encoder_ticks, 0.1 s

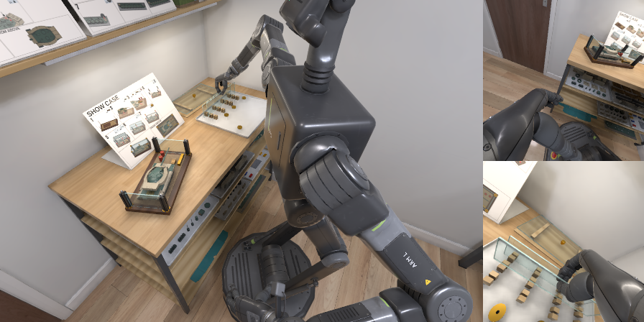R joints 25 102 -91 66 37 17 86, 185 -802 102, 6 -4 -100, 81 -58 7, 0, tips 15 41 123, 23 53 125, 7 53 125, -10 43 57, -20 38 54. L joints -50 27 27 122 87 -63 -6, 153 257 55, -21 -72 -66, -97 9 21, 96, tips 15 12 123, 21 -106 124, 4 -106 125, -13 -107 122, -28 -104 102. Torso joints 397. Base. Camera 214 495 804, -8 -71 -70, -99 11 1
2328,3209,1018,2794,2473,2243,3032,0,15,41,123,23,53,125,7,53,125,-10,43,57,-20,38,54,1477,2351,2351,3440,3032,1332,1979,96,15,12,123,21,-106,124,4,-106,125,-13,-107,122,-28,-104,102,397,0,0,2048

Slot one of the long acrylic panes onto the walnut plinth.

2265,3271,1083,2837,2427,2251,3097,0,18,63,113,21,43,120,5,42,119,-11,42,56,-19,38,54,1477,2351,2351,3439,3033,1332,1979,96,15,12,123,21,-106,124,4,-106,125,-13,-107,122,-28,-104,102,397,0,0,2048
